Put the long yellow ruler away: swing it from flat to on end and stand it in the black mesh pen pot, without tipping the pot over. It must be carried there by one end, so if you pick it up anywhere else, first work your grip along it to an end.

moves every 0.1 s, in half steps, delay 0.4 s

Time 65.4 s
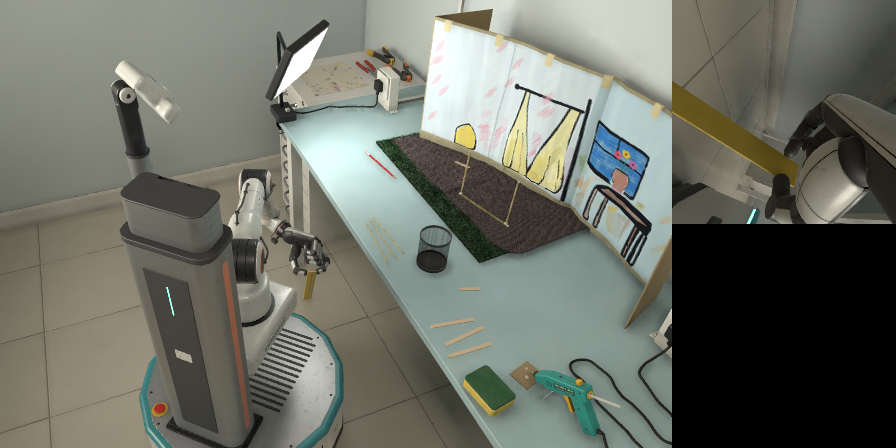C541 R486894640516530406599500517013t524545654i524594655m509563589r486561580l469560572e443789630

R510468497478484494500
R515454495486480495500
R516444496494476497500t500508497i501492498
R515444495498476500500
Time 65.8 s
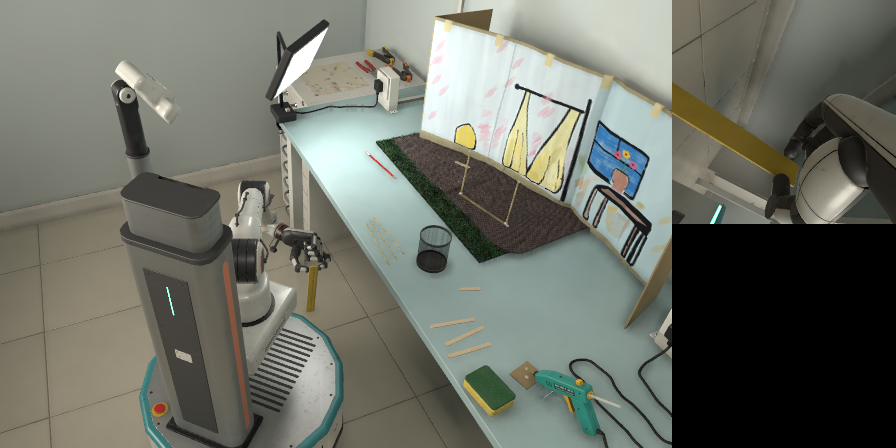C541 R488889640524509403597500524013t524545654i524594655m509563589r486561580l469560572e441797629

R511452495500480500500
R508464497500486500500
R504476498500492498500
R502488498500496498500
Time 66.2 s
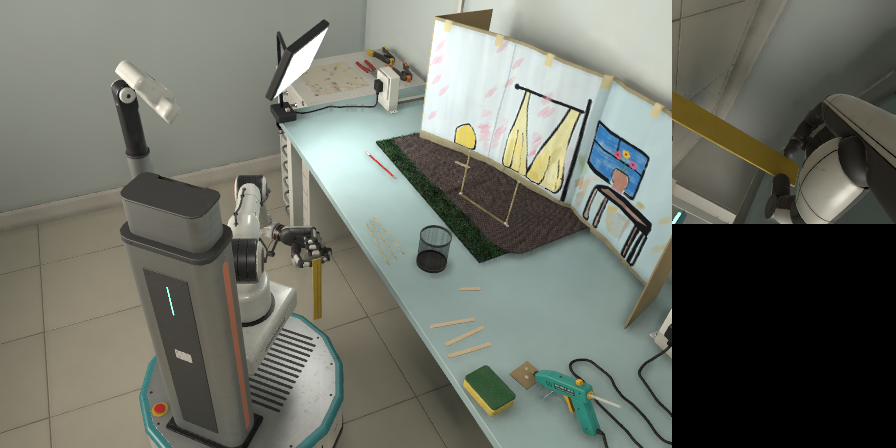C541 R492879639539500408592500539013t524545654i524594656m509563589r486561580l469560572e438783630

hold
hold
hold
hold
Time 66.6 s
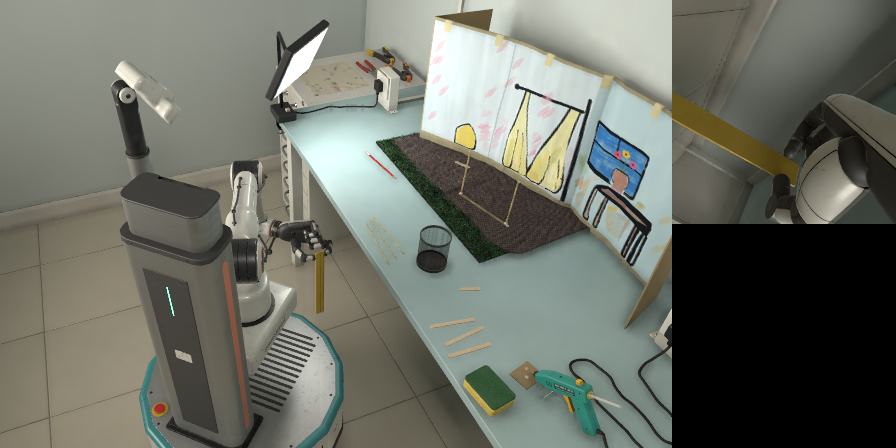C541 R494872639548500412588500548012t524545654i524594656m509563589r486561580l469560572e437775630

hold
R502498498
hold
R500498498
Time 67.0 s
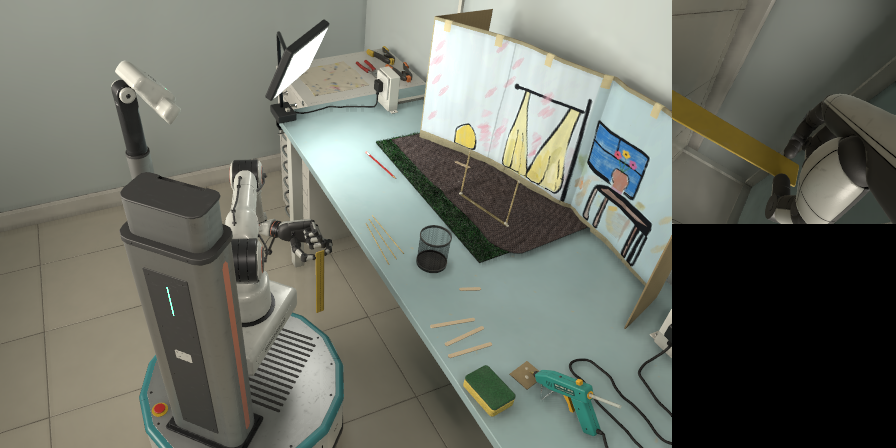C541 R494872639548500412588500548012t524545654i524594656m509563589r486561580l469560572e437776630

hold
hold
R496488498500498500500
R490476495500496500500
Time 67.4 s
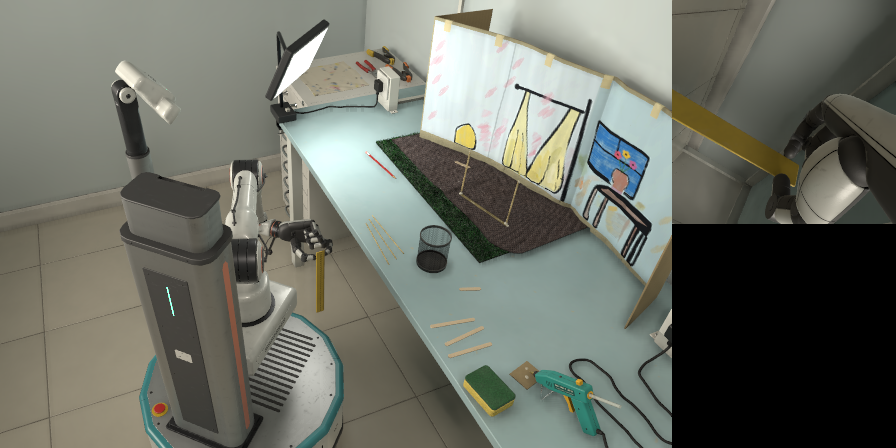C541 R494872639548500412588500548012t524545654i524594656m509563589r486561580l469560572e437775630

R485462493500494500500
R479448490500492500500
R469432487500490500500
R463420484500488500500
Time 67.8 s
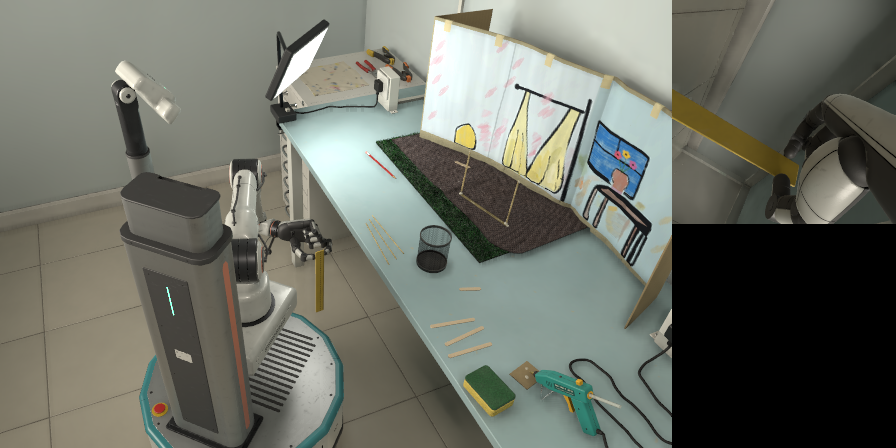C541 R493869639549500413587500549012t524545654i524594656m509563589r486561580l469560572e436773629

R461412484500484500500
R460406482500482500500
R460406480498482500500
R462406482498482498500
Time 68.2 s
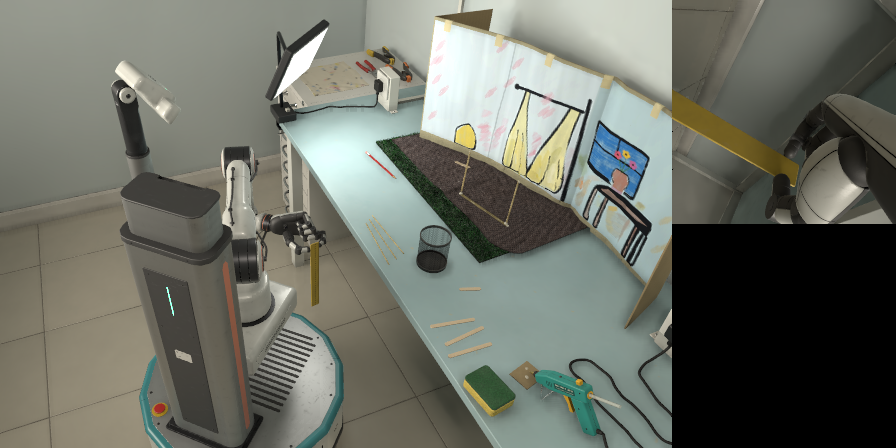C541 R487856636556500417583500556012t524545654i524594656m509563589r486561580l469560572e430757626

R462406482498482498500
R460406480498482498500
R460404480498482498500
R462406480498482500500
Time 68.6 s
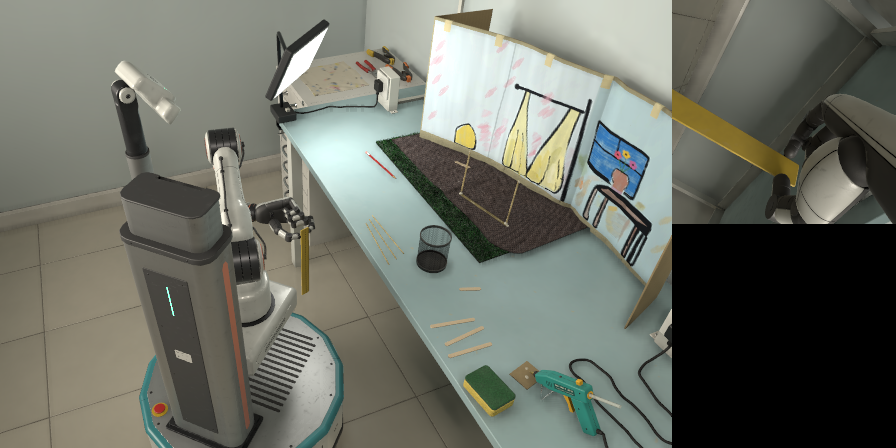C541 R479835633568501427573500568012t524545654i524594656m509563589r486561580l469560572e423736614

R462404478498480500500
R464406478500480498500
R464404478500482498500
R464404476498482498500
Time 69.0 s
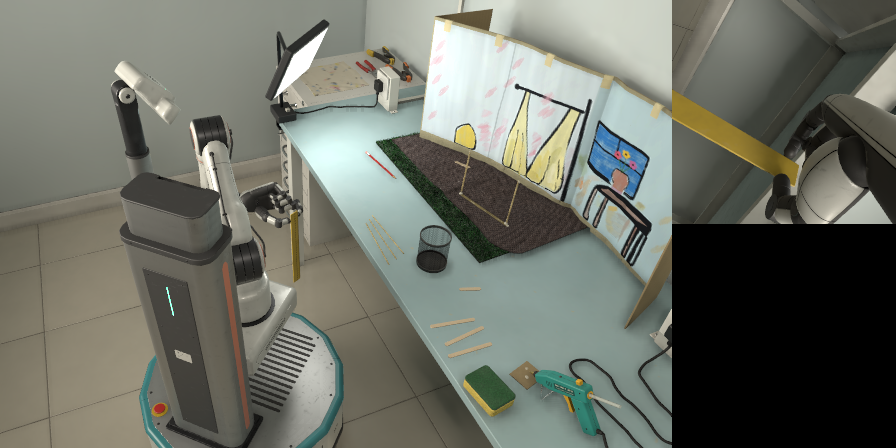C541 R471815630579501439561500579012t524545654i524594656m509563589r486561580l469560572e419717597

R466406479498482498500
R466406477500484498500
R466404477500484498500
R466404477498484498500
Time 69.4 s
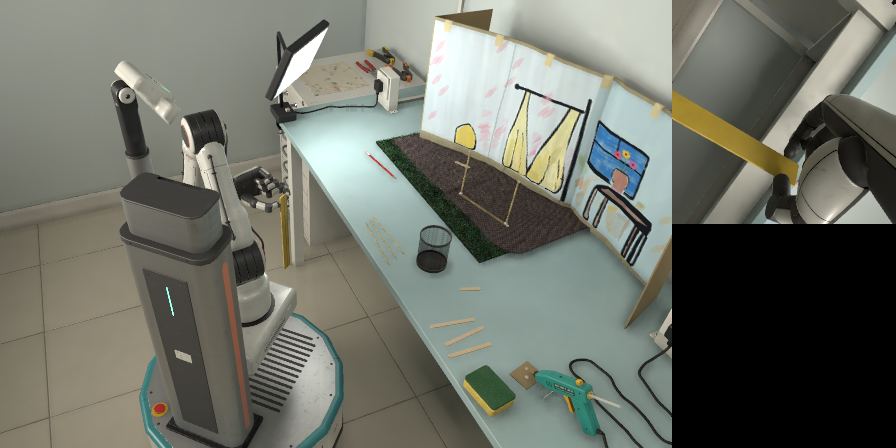C541 R463794626588501452548500588012t524545654i524594656m509563589r486561580l469560572e421703576

R470410479498486498500
R472412479500488498500
R476428482500492496500
R479440484498494496500
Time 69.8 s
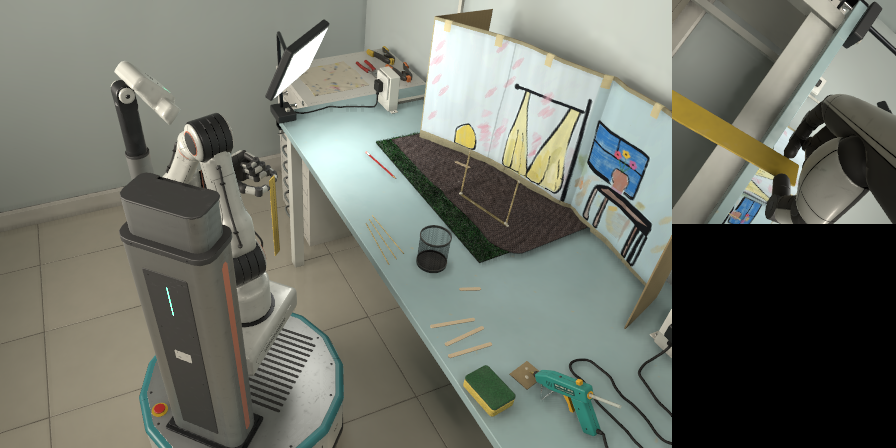C541 R456774621594501466534500594012t524545654i524594656m509563589r486561580l469560572e431695554

R487456489498498498500
R493470493500500498500
R496484498500500498500
hold
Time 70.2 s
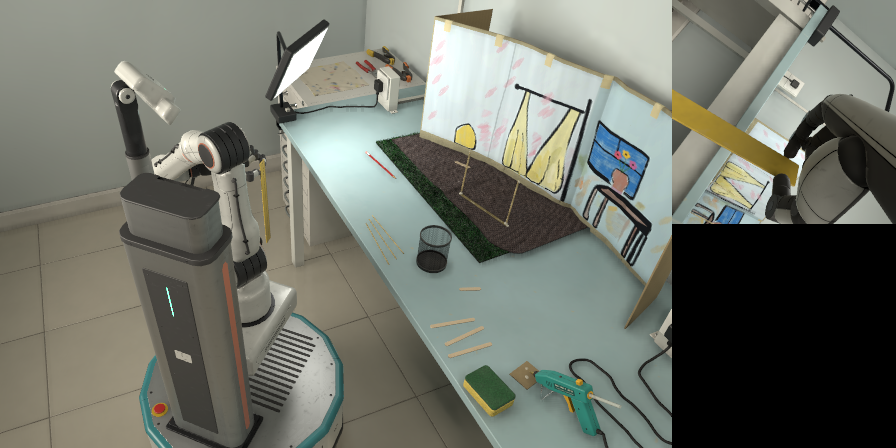C541 R451759618597501474526500597012t524545654i524594656m509563589r486561580l469560572e439694543

hold
hold
R502498500
R502492500e498490502
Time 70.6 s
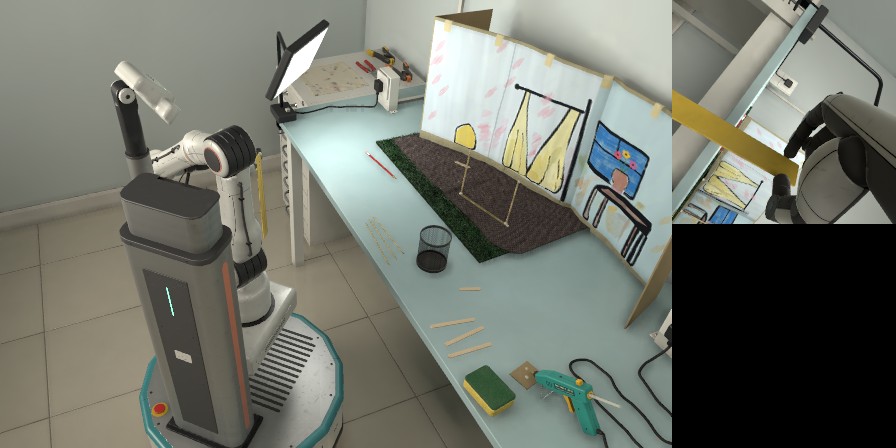C541 R449753617597500476524500597012t524545654i524594656m509563589r486561580l469560572e443694540

R500482500e498482502
R500474500e500472500
R502466498e500466500
R502458498e500460498
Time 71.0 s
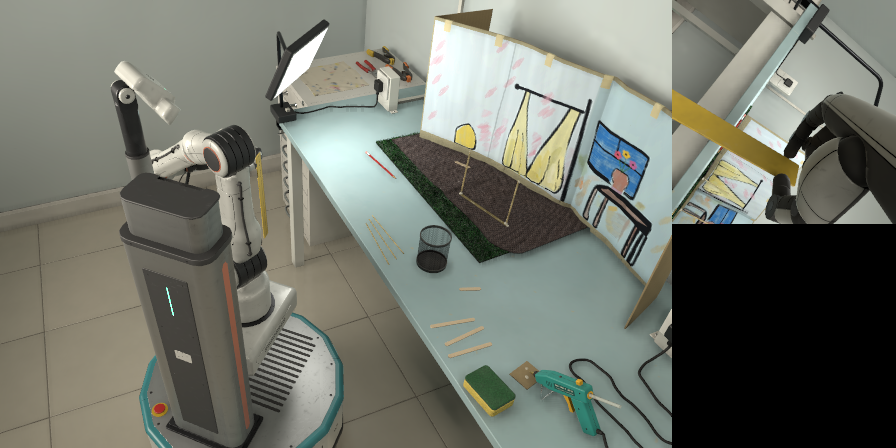C541 R449753617597500475525500597012t524545654i524594656m509563589r486561580l469560572e443694540

R502452500e502458496
R502450500e504460496
R502454498e502460498
R500458498e500460500
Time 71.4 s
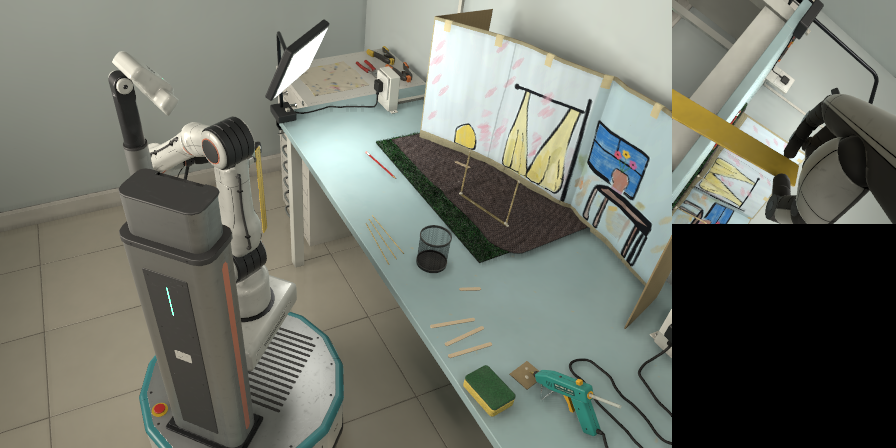C541 R449745617597500475525500597012t524545654i524594656m509563589r486561580l469560572e443686540

R500460500e498460502
R502460500e500460500
R502460500e500460500
R502460498e500460500
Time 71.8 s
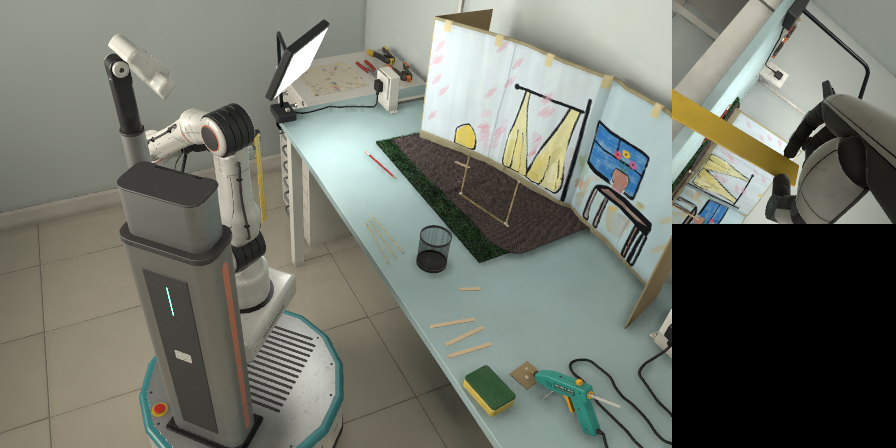C541 R449735617597500475525500597012t524545654i524594656m509563589r486561580l469560572e444677539

R502460498e500460500
R502462498e498460502
R502460500e500460502
R500458500e500460500
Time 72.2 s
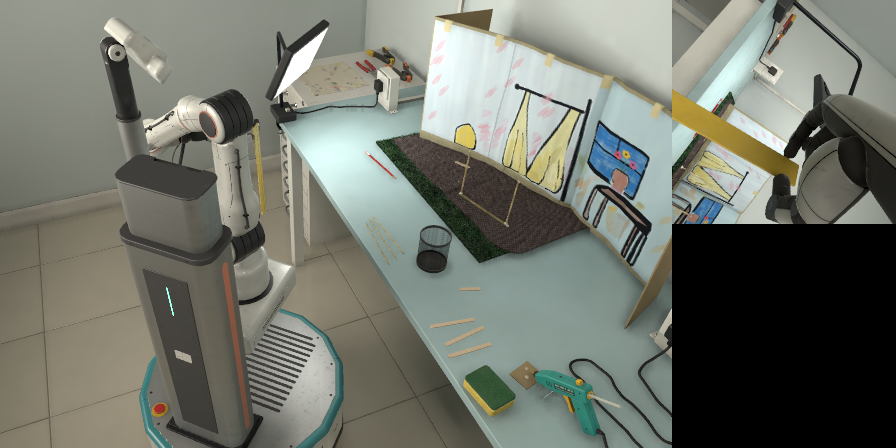C541 R449726617597500475525500597012t524545654i524594656m509563589r486561580l469560572e443668539

R500460500e500460500
R502462500e498460502
R502460498e500458500
R502460498e500458500
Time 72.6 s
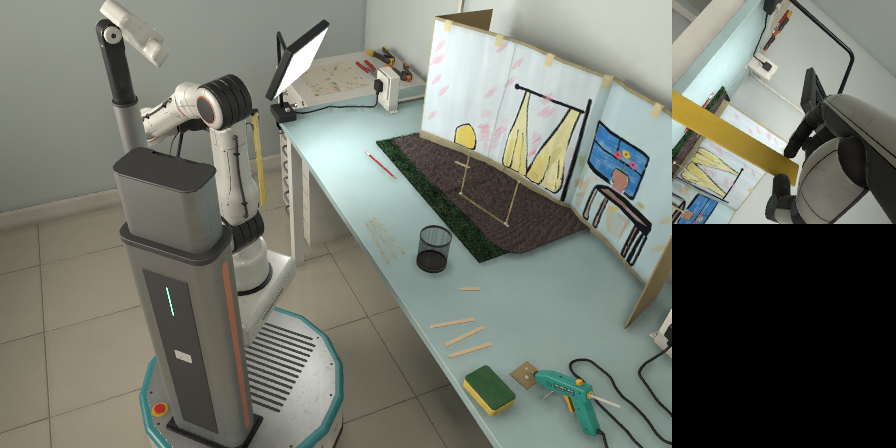C541 R449717617597500475525500597012t524545654i524594656m509563589r486561580l469560572e443659539

R502458500e500458500
R502458500e500460500
R502458498e500460500
R502460498e500460500
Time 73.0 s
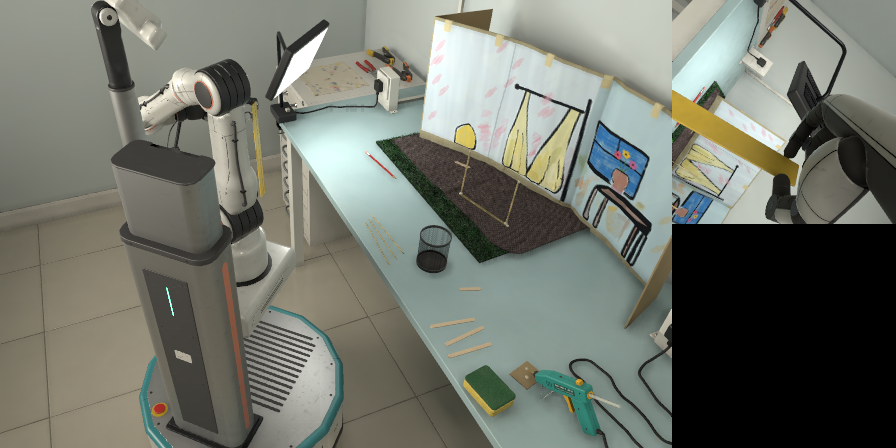C541 R449709617597500475525500597012t524545654i524594656m509563589r486561580l469560572e443650539

R502462500e500460500
R502460500e500460500
R502458498e500460500
R502458498e500460500
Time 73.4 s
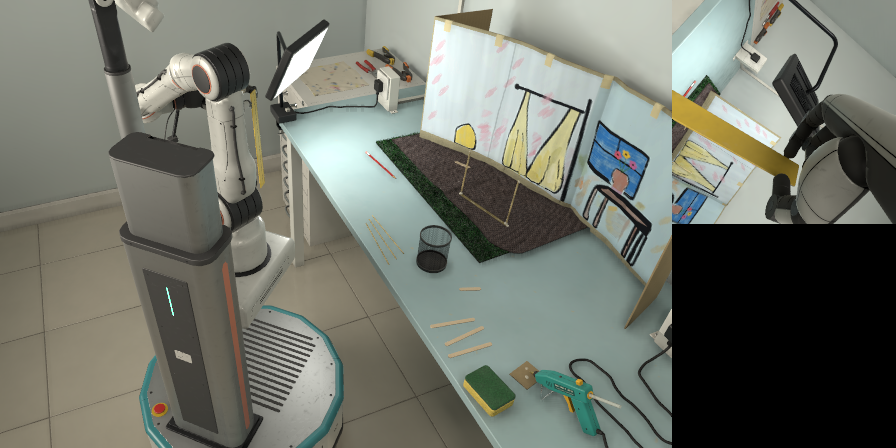C541 R449700617597500475525500597012t524545654i524594656m509563589r486561580l469560572e443642539

R502460500e500460502
R502462500e498460502
R500468498e496460504
R500476498t501508497i501491496e495466506
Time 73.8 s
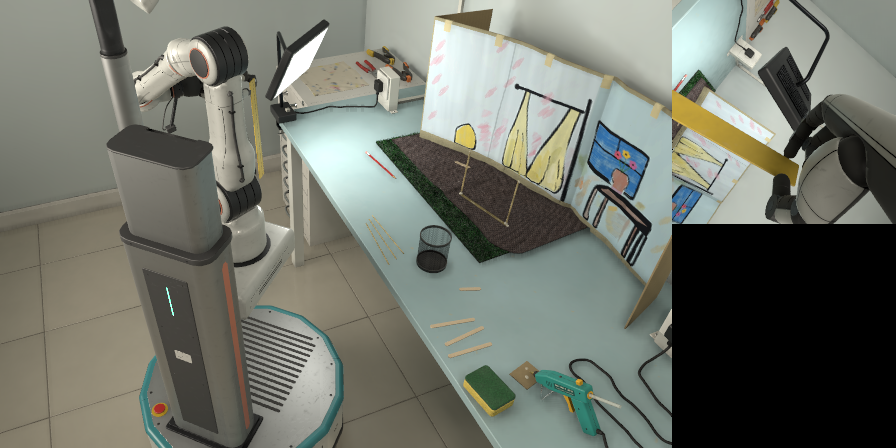C541 R449691617597500475525500597012t524545654i524594656m509563589r486561580l469560572e443633539

R502486500e498478504
hold
hold
R502496498
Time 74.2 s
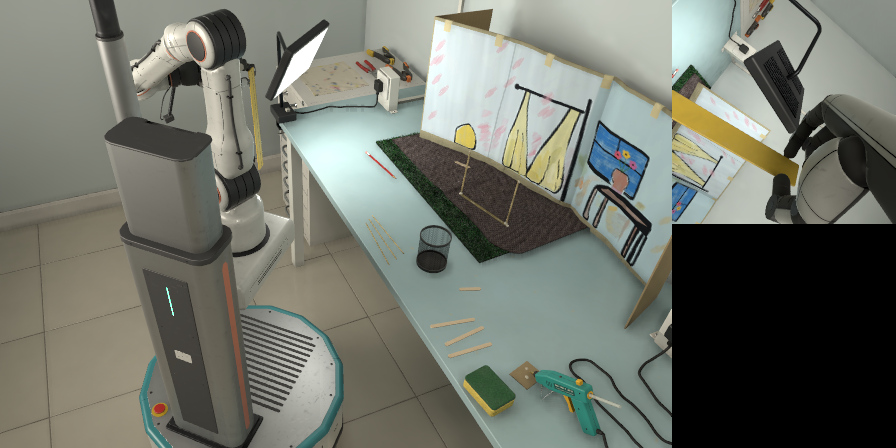C541 R449685617597500475525500597012t524545654i524594656m509563589r486561580l469560572e443626540

hold
hold
R508488499
R515476495
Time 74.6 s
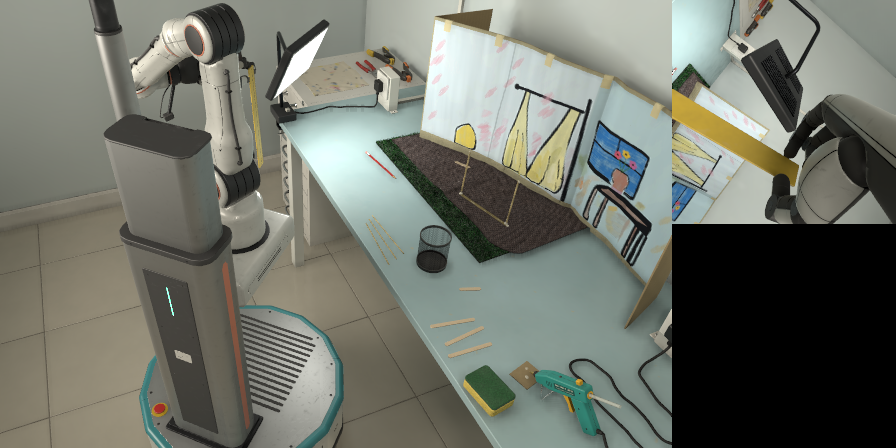C541 R449684617597500475525500597013t524545654i524594656m509563589r486561580l469560572e443623540

R523462492
R531452489
R544440484500504500500
R554436481500508500500
